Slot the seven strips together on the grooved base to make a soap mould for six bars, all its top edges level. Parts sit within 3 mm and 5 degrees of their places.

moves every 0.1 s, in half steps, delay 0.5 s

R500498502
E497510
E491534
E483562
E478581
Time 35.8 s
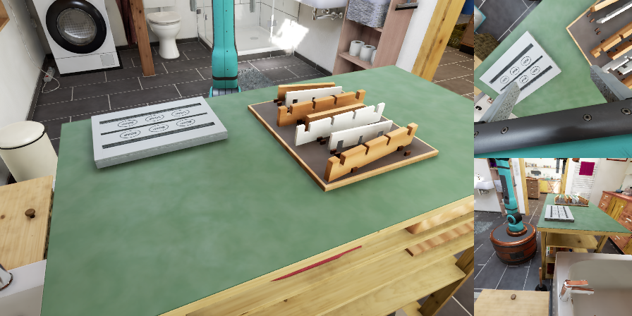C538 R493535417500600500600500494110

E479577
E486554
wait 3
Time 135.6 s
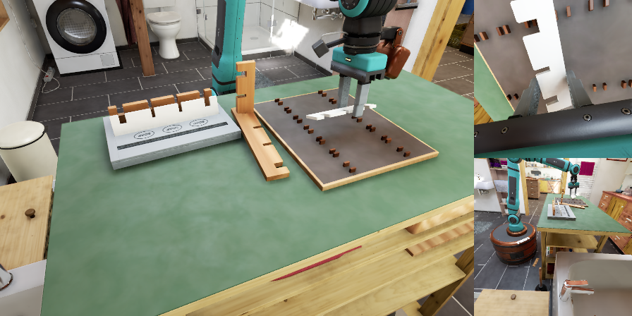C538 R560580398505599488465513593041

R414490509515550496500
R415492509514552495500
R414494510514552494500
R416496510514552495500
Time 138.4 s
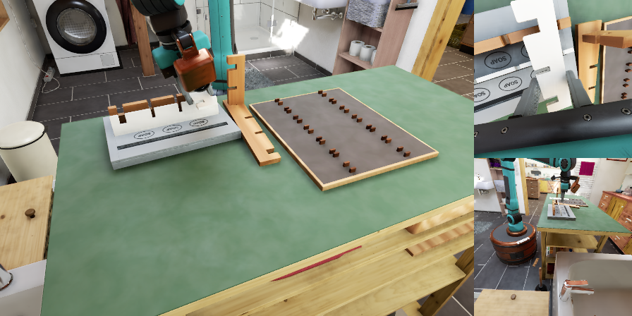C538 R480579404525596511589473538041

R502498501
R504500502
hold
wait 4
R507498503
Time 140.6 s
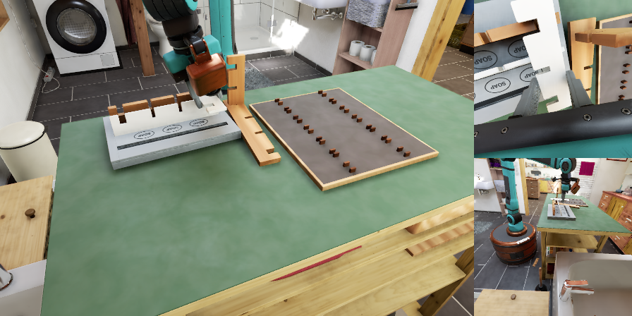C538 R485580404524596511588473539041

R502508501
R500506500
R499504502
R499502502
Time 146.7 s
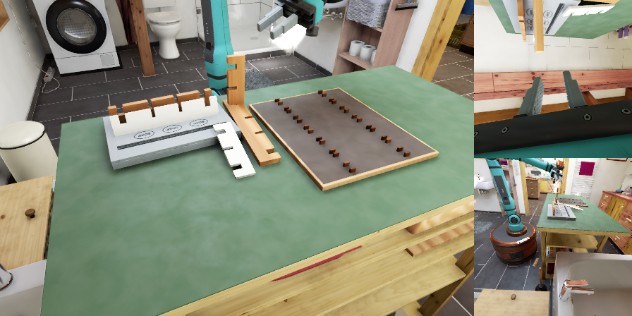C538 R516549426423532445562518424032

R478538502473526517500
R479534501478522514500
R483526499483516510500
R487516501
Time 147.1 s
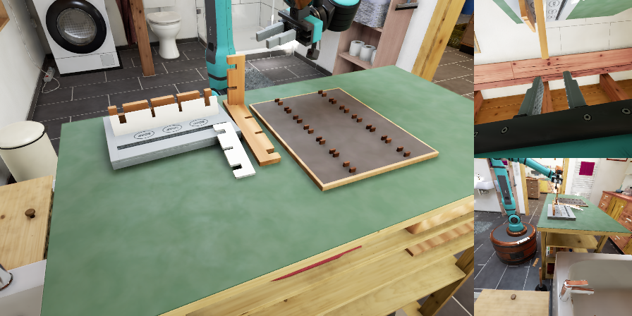C538 R514554427412514454547510412032

R491508501
hold
hold
R499498502
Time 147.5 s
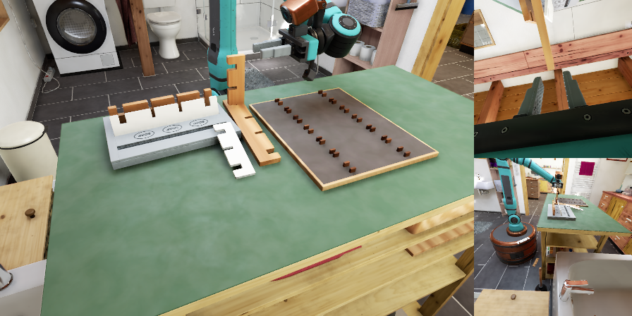C538 R512560427407502464536501407032

hold
R497498501
R488498498
R475498493
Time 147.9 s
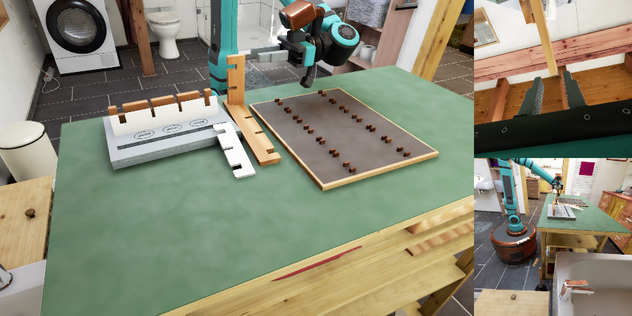C538 R511561427406500466534500406032

R456500486
R441500481
R435500481
R436500482
R450500486
R465500490500500500500
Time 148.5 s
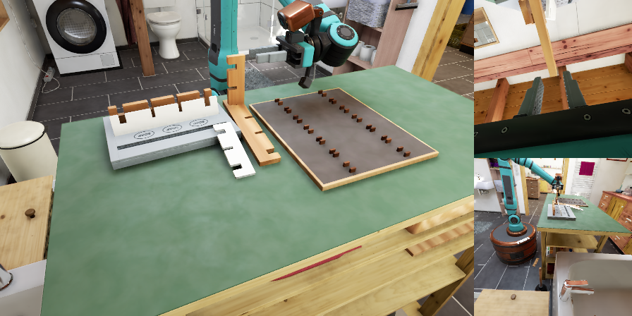C538 R508561426406500466534500406032

R480498495
hold
hold
R497498501500500500468
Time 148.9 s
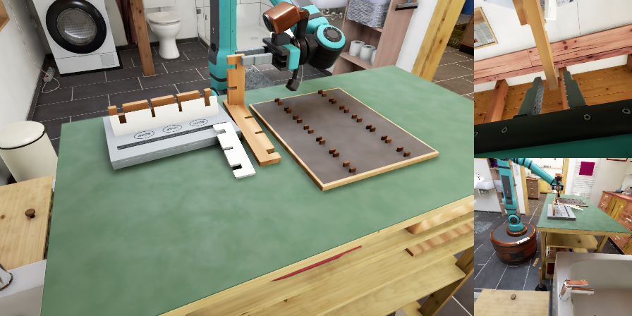C538 R499562422406500466534500406032

hold
hold
hold
hold
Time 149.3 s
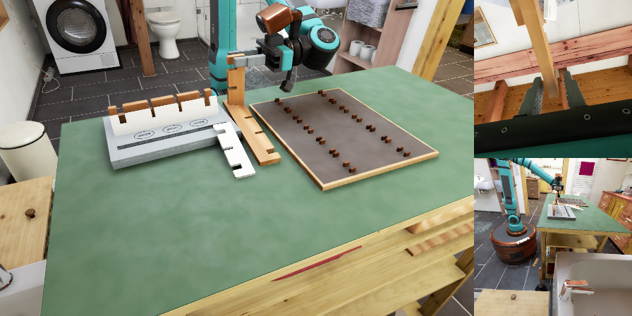C538 R497562421406500467533500406032

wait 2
R499492502
R501482503
R506470502
R508458503
R508454501
R508452501
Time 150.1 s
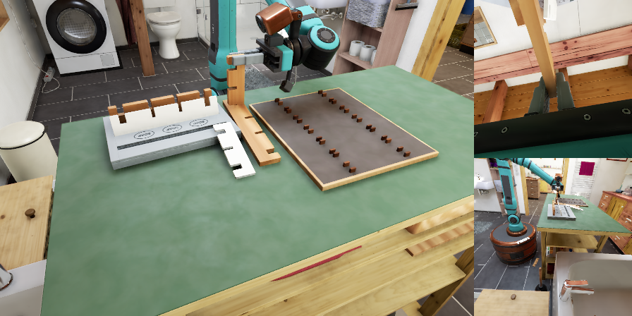C538 R497562421406500467533500406012

R506460500
R506470502
hold
R501488503
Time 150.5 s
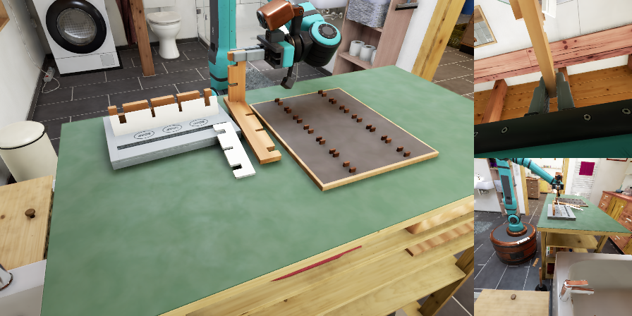C538 R498558421406500467533500406012

hold
hold
hold
hold
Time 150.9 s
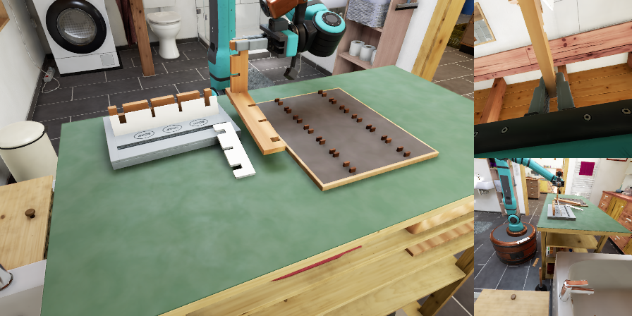C538 R499553421406500467533500406012

hold
R497498501
hold
R496498501
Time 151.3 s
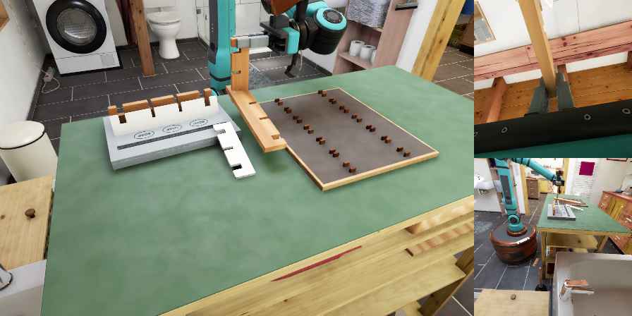C538 R499552421406500467533500406012

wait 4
E500504
E500514
E500523
E500521
hold
hold
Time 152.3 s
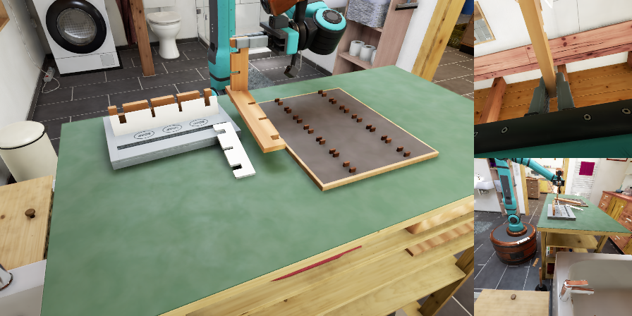C538 R499552421406500467533500406012

hold
hold
hold
hold
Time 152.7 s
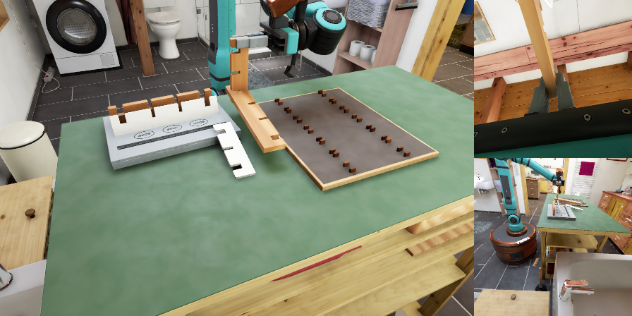C538 R499552421406500467533500406012

R501492503499500497500
R505484504500500494500
R509476503502500488500
R514472503506500483500
R516476503508500477500
R518480502509500474500
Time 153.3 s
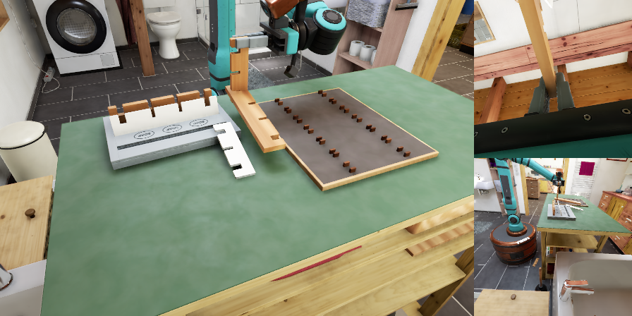C538 R499552421406500467533500406012

R518488502511500470500
R520494503511498470500
R520498503509498469500
R520502503509498469500
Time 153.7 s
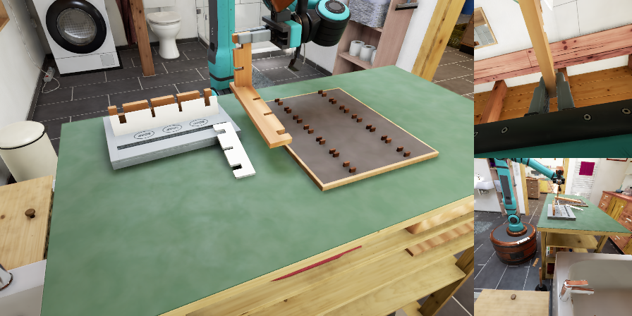C538 R501549421406508467533500406012

R520504503510500467500
R518506502512500468500
R518510502512500468500
R518512502512500468500
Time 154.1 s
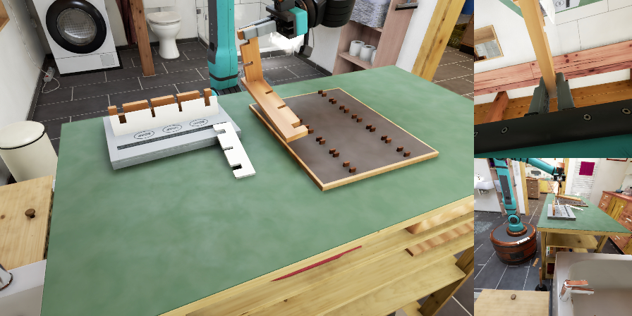C538 R504548421409524467534501406012

R518516504512500468500
R518516504510500467500
R518518504510500467500
R518518504509500469500
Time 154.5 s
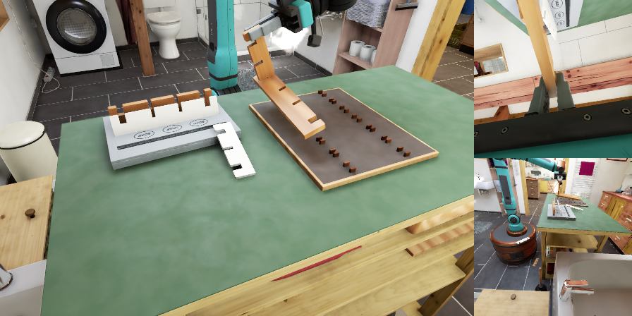C538 R507549421414541469534501406012

R519518505511500470500
R519520505511500470500
R519522505512498468500
R518524504510500467500
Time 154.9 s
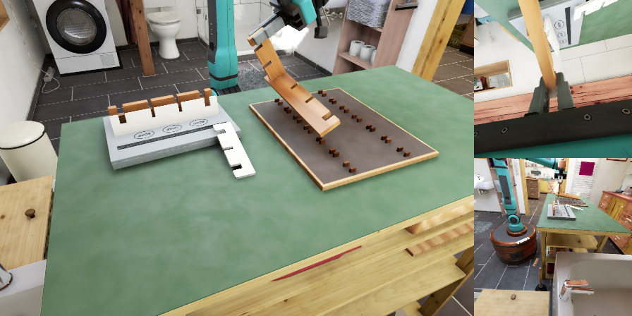C538 R510552422422556472534501406012

R518526504510500467500
R520528503510500467500
R520530503512498468500
R520532503512498468500
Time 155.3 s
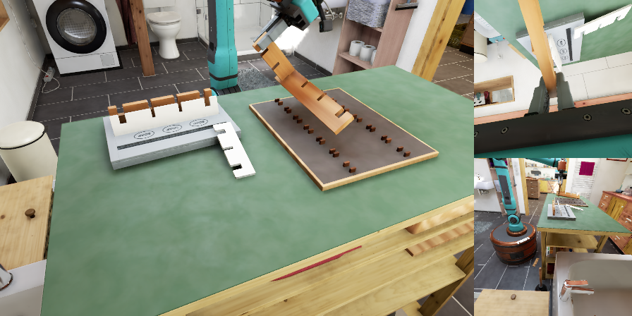C538 R513555422432569476535501406012

R519532505510500467500
R519532505510500468500
R518530505510500468500
R518530505512500468500
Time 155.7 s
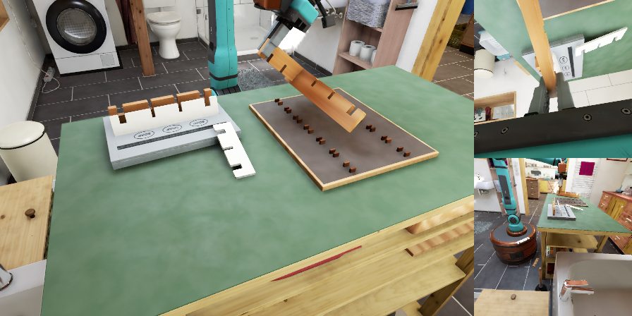C538 R516560422444580480535501406012

R519532505513498466500
R519536505511500466500
R519538505510500468500
R518538505510500468500
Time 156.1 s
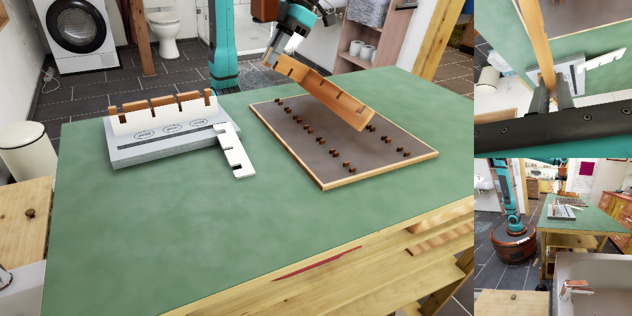C538 R519565423458589485535501406012

R518538505510500468500
R518538505510498468500
R516538504510500469500
R513534505510500474500
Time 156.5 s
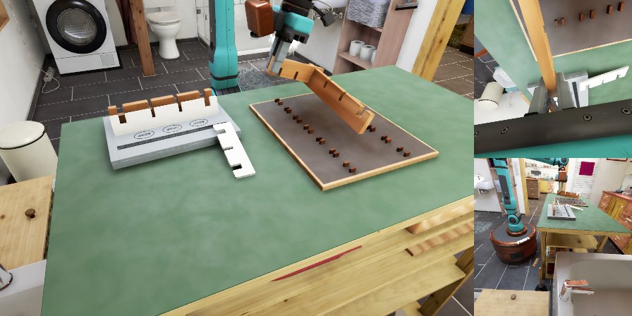C538 R522571423473596491536501407012

R511526504509500478500
R509516504507500483500
R506508502
R501502503500500494500
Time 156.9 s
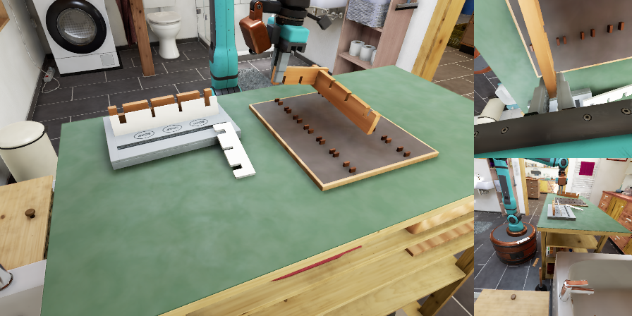C538 R525577423489599496537500407012

hold
hold
hold
hold
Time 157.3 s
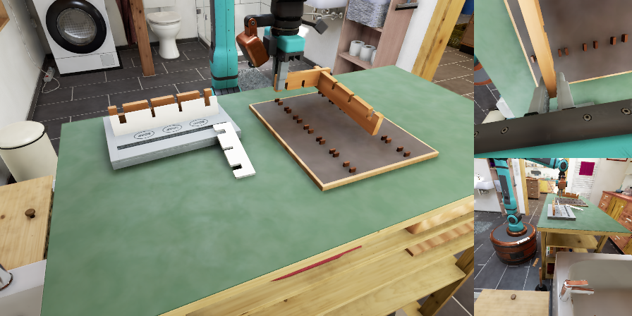C538 R526581424498600500537501407012

R499500502
R499504502499500497500
R502510501
R502516501497500497500
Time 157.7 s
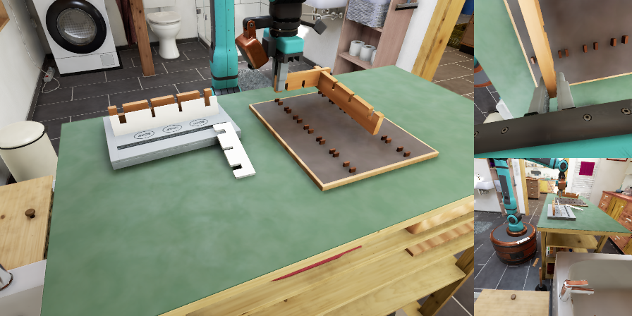C538 R526581424500600500537500407012

R500522500495500496500
R499526502493500495500
R499526502493500495500
R499524502493500497500
R499518502
R499512502
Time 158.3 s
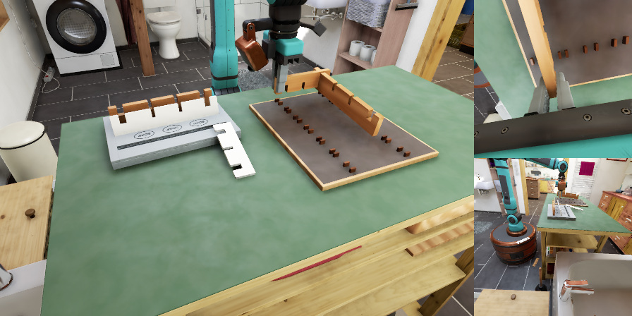C538 R526583424500600499536499407012

hold
R499502502499500497500
hold
hold
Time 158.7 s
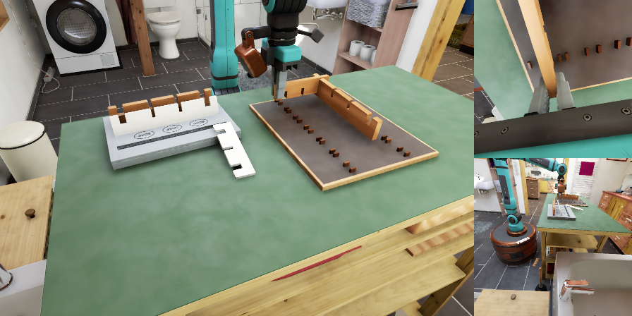C538 R526587424502600496536496407012

hold
R499498502
R499502502
R499506502
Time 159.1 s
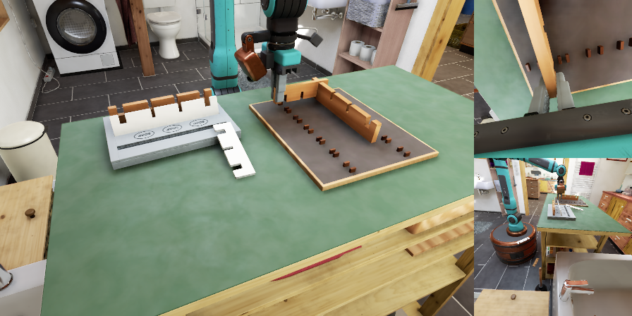C538 R526589424502600495536495407012

R499508502
R501508503500500500500
R501504503504500501500
R499502502506500502500
R499500502509500504500
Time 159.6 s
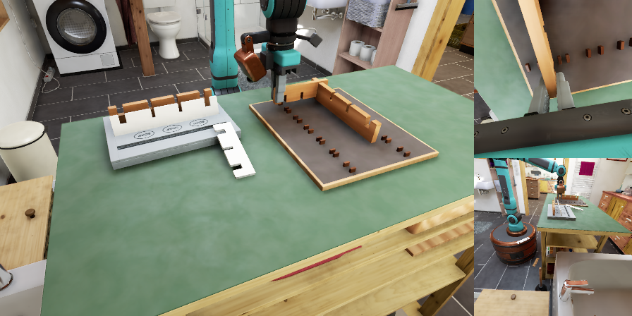C538 R526590424502600495536495407012

R499500502509500504500
hold
R499498502
hold
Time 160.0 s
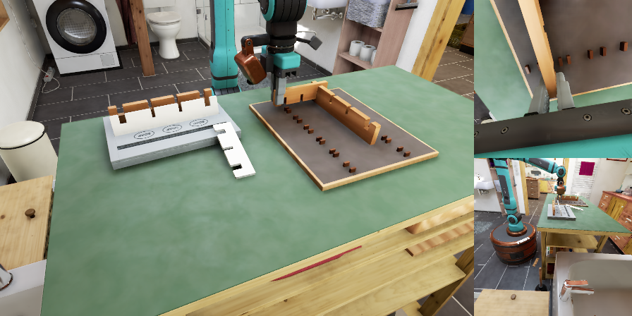C538 R526591424502600496536496407012

hold
R499494502
R499490502
R499484502
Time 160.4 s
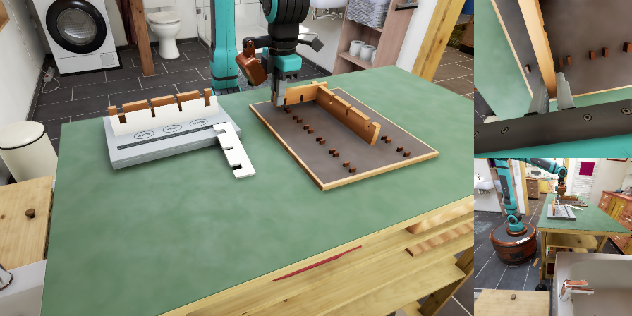C538 R526591424500600500536500407012

R499478502
R499474502
R499474502
hold
hold
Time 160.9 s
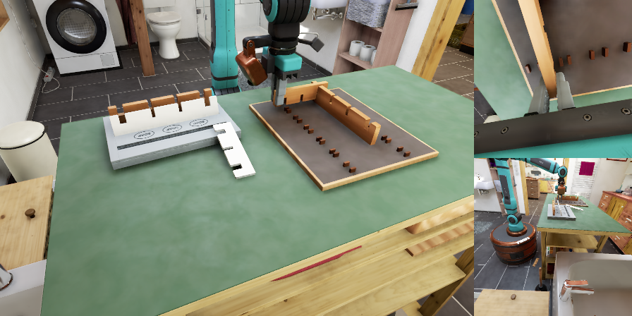C538 R526590424500600500536500407012

hold
hold
R499490502
R499482502
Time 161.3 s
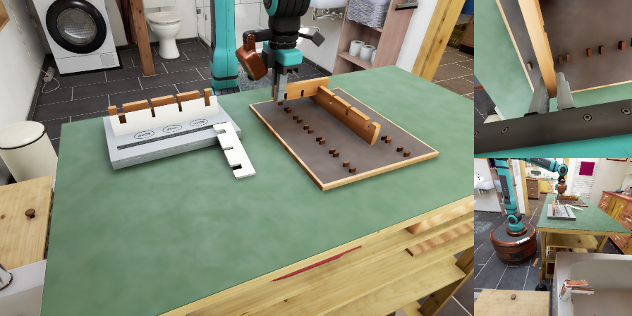C538 R526587424500600500536500407012

R499472502
R499464502
R499462502
R499462502
R499468502
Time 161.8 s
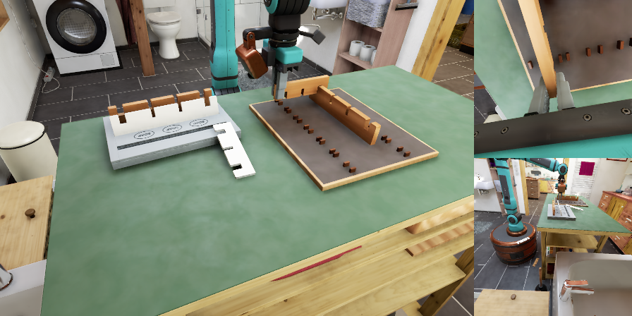C538 R526586424500600500536500407012

R497472501
R492478499501500498500
R484482496
R471490491
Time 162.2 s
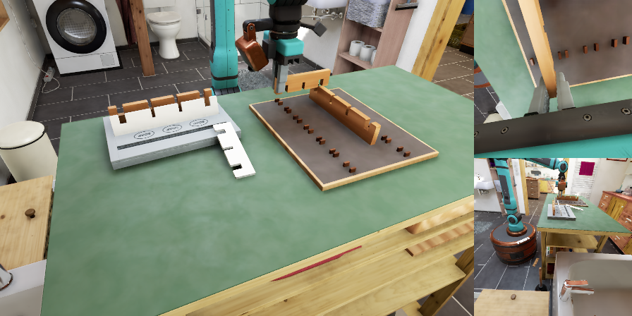C538 R526581424500600500536500407012

R460494487
R453504484
R453512484
R462528487
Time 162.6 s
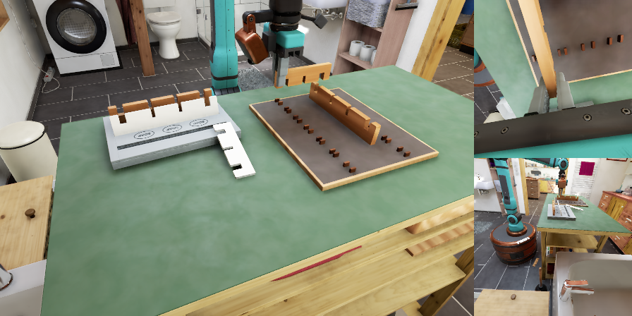C538 R526578424500600500536500407012

R473540492
R486550499
R493554502
R497550501500500500500
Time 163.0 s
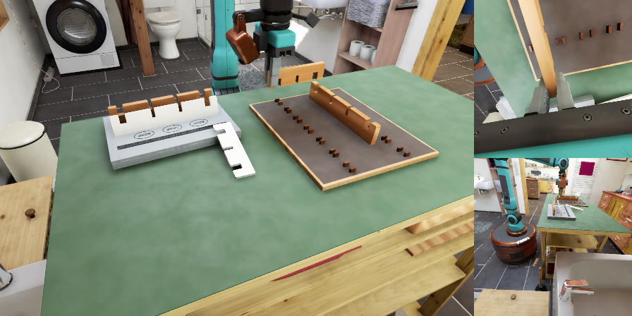C538 R520578421501600501536500407012

R499544502
R499534502
R499524502
R499514502
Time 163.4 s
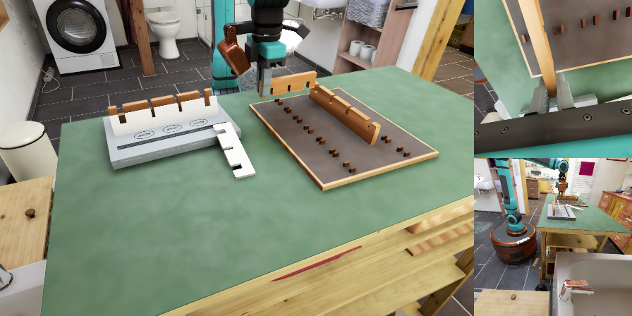C538 R516585420501600501536500407012

hold
hold
hold
hold
